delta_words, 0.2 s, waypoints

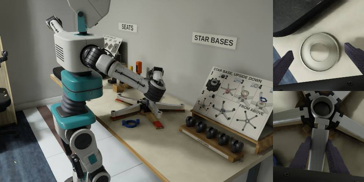R 101 601 1365, -10 93 36, 96 0 27, 36. L -503 618 1915, -4 93 37, 99 0 11, 128. Base. Camera 692, 0 35 94, 100 -1 0

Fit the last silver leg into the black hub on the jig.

R left 2 down 4 tipaway 0 close 36 L right 0 B500500500
